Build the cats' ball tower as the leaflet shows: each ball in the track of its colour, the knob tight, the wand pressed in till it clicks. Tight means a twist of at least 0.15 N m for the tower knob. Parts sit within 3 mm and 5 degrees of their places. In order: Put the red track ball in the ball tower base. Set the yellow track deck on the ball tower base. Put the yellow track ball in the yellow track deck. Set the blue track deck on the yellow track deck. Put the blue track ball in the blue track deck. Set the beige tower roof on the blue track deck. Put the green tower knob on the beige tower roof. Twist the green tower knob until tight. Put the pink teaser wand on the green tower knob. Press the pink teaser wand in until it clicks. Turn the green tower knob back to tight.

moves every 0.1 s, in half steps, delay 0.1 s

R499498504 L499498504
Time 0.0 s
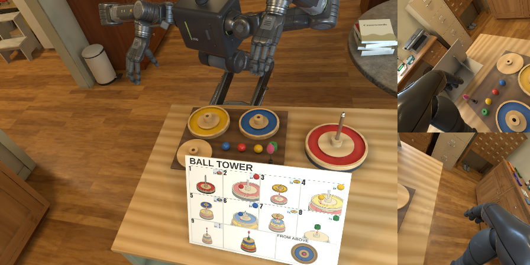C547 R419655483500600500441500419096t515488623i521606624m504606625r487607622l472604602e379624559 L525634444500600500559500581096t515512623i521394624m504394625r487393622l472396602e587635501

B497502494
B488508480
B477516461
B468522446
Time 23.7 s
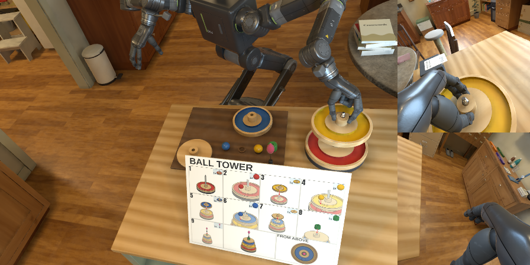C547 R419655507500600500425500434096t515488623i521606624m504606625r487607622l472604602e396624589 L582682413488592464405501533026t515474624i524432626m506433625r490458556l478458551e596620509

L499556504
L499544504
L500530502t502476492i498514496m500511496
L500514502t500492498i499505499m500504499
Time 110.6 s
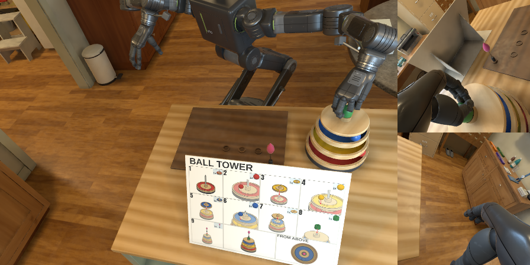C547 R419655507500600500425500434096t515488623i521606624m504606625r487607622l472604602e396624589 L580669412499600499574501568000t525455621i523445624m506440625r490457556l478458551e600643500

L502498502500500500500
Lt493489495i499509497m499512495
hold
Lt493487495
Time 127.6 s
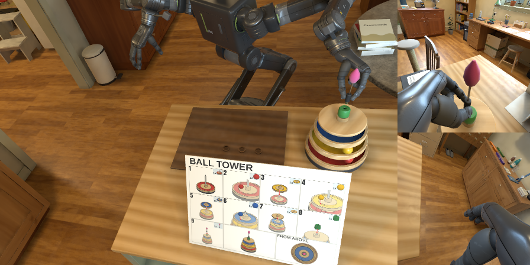C547 R419655507500600500425500434096t515488623i521606624m504606625r487607622l472604602e396624589 L583658415469576443414504552001t515464624i516440625m506455562r490458556l478458550e609632526

L492508497
L496506499
L498508502
L500508502
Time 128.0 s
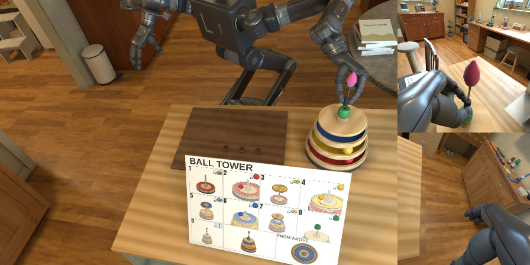C547 R419655507500600500425500434096t515488623i521606624m504606625r487607622l472604602e396624589 L582659413471576442415506552001t515464624i516440625m506455562r490458556l478458550e609632525

hold
L500500502
hold
hold
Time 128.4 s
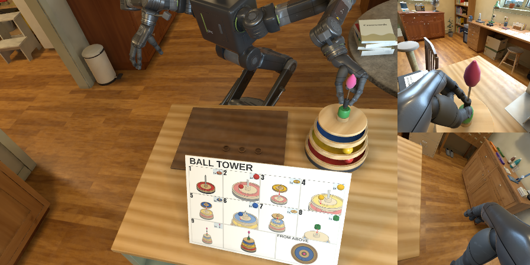C547 R419655507500600500425500434096t515488623i521606624m504606625r487607622l472604602e396624589 L582661413470576442415506552001t515464624i516440625m506455562r490458556l478458550e609633525

hold
L500502502t501495498i501506498
L500508502t501500500i500501500
L498508502t500501500i500499500
Lt500501500i500498500
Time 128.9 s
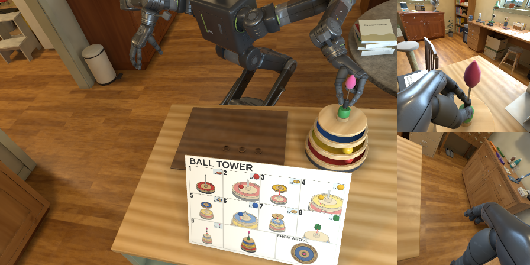C547 R419655507500600500425500434096t515488623i521606624m504606625r487607622l472604602e396624589 L582662413471576442415506552003t515465624i515439625m506455562r490458556l478458550e609633525

Lt500502500i500498500
L500496502t500502500i500497500
L500488502502500502500t500503500m500500501
L502478500503500505500t500503500i500499500m500500502r500502503l500501501
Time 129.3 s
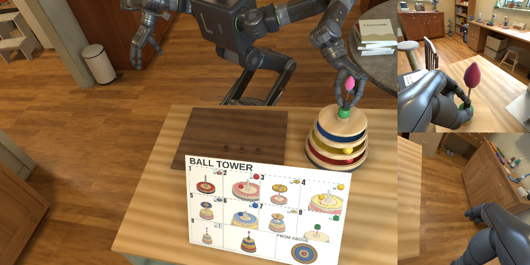C547 R419655507500600500425500434096t515488623i521606624m504606625r487607622l472604602e396624589 L582662413470576442415506552007t515467624i516436625m506455562r490458556l478458550e609633525

L504472499505500507500t500503500m500501507r500502506l500502505
L502472498505500507500t500497500i500503500m500501511r500502509l501502509
L502482500t500495500i500505500
L500492502502500500500i500505500r500500504
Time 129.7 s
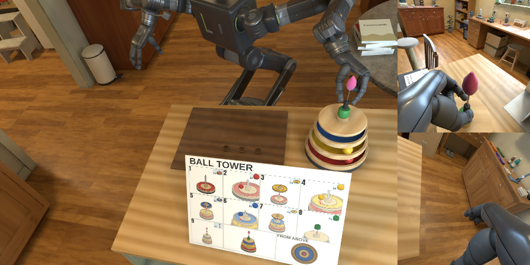C547 R419655507500600500425500434096t515488623i521606624m504606625r487607622l472604602e396624589 L582657413467576445414501552006t515468624i516437626m507457572r490460564l479461558e608632524

Lt500498500i500504500l500500501
L498498502t500493498i501507498m500500499r500499500l500500499
L498498502t500499500i500503500m499500500l500501500
Lt501496499i501505499l500500499
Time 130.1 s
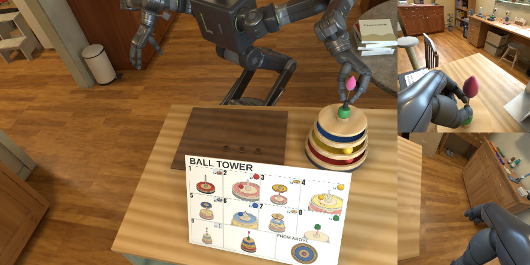C547 R419655507500600500425500434096t515488623i521606624m504606625r487607622l472604602e396624589 L582657413467577445414500552000t515462624i516444625m506456574r490460566l479461559e608632524

Lt501491497i502510496m500500497r500500497l500500498
L500500502t501489496i502511495l501500497
L500504502t500492497i501507497m501500497r500500497l501499497
L500508502i501506498m500500497r500500497
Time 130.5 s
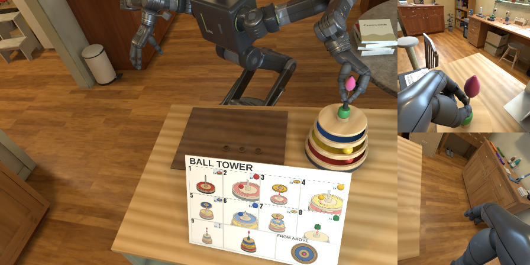C547 R419655507500600500425500434096t515488623i521606624m504606625r487607622l472604602e396624589 L582658413467577445414500552000t516461623i517446624m506456571r490460563l479461557e608632524

L498512502i501507498m500500497r500500497l500499498
L498516502t500492497i501508497m500500497r500500497l500500498
L498520500502500500500m500500497r500500497l500500498
L498524500t500493498i501507498m500500497l500499498
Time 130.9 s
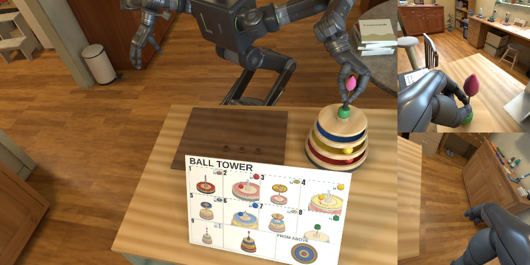C547 R419655507500600500425500434096t515488623i521606624m504606625r487607622l472604602e396624589 L583658413467576444414501551000t516461623i517447624m506456567r490460559l479460554e609632525

L496526499m500500497r500499498l500499498
L498500500500500500500t500491497i501508497m500500497
L496498497502500500500
L496500497t499492497m500499499r499499499l500499499
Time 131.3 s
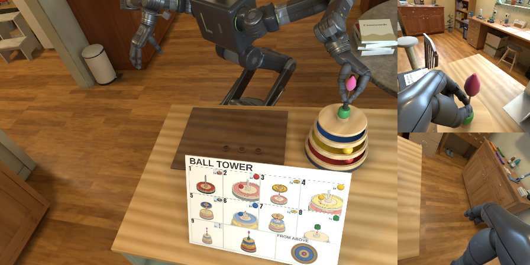C547 R419655507500600500425500434096t515488623i521606624m504606625r487607622l472604602e396624589 L583658413467575443414501551000t517461623i517447624m506456564r490459557l478459552e609633525

L498502502502500498500
L498502502t501491497i501506497r500499499
hold
L498498502500500500500
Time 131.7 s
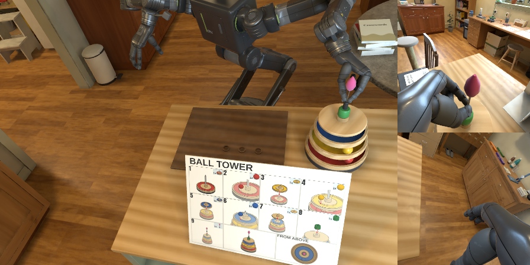C547 R419655507500600500425500434096t515488623i521606624m504606625r487607622l472604602e396624589 L583658413467576444414501551000t516461623i517447624m506455563r490458556l478458551e608632525

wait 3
Lt500493498i501507498r499499500
Lt500496499i500503499
Lt500501500i500500499r500501500
Li500499500r501501500
Lt500502500i500498500
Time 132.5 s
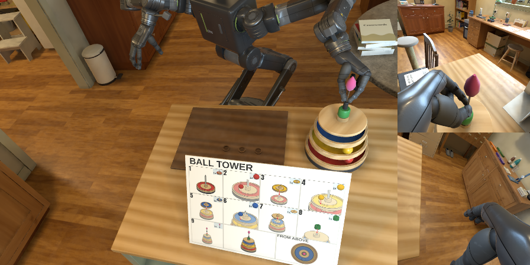C547 R419655507500600500425500434096t515488623i521606624m504606625r487607622l472604602e396624589 L583658413467576444414500551000t516463623i517445624m506455563r491458556l478458551e608632525

Lt500502500i500498500
Lt500504500i499496500
Lt499509501i499492501m500500503r500502502l500501501
Lt499509501i499492501m500501506r499501506l501502505
L500496502t499506501i499494501m500501504r499501506l500502504
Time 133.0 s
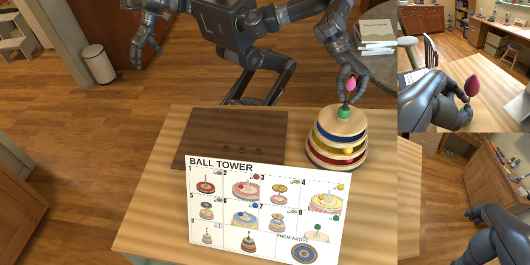C547 R419655507500600500425500434096t515488623i521606624m504606625r487607622l472604602e396624589 L583658413467576444414500551009t515470624i516438625m507455566r491460559l478459553e608632525

Lt500501500m500501506l501502504
L505494509t500505500i500494500m500501505r500500502l501502503
L509494520502500500500t500508500i500491500m500500505r500500502
L516490537i500492500r500500502l500500502
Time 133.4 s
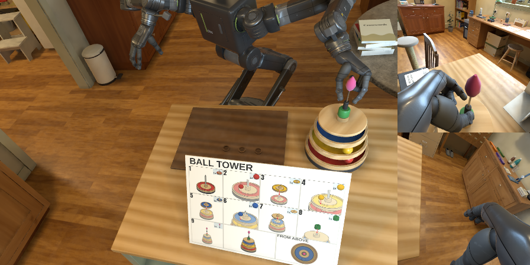C547 R419655507500600500425500434096t515488623i521606624m504606625r487607622l472604602e396624589 L583658414467576444414501551015t515474624i515432625m507457572r490460563l479462557e609632525

L520488550r500500502
L518482568t500502500r500500502e516518560
L511478587l500499501e521550563
L501472600e524576557
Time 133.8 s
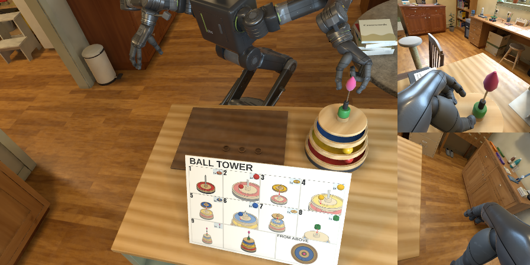C547 R419655507500600500425500434096t515488623i521606624m504606625r487607622l472604602e396624589 L587655427467576444414500551025t515480624i515426625m507456574r490460566l479461559e612636538

L490468604e519586544
L480466600e512578526
L472468589e507566507
L471468570e504550491
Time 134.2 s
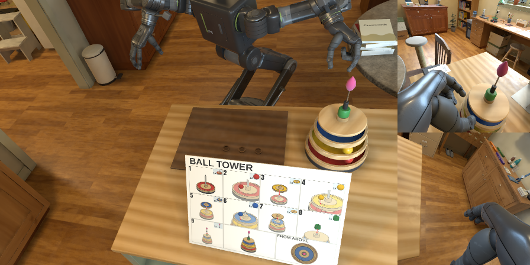C547 R419654507500600500425500434096t515488623i521606624m504606625r487607622l472604602e396624589 L584649447467576444414500551025t515481624i515426625m507456574r490460566l478461559e615651545

L473474548e502538478
L481484527e500522478
Le499510484
L495496503
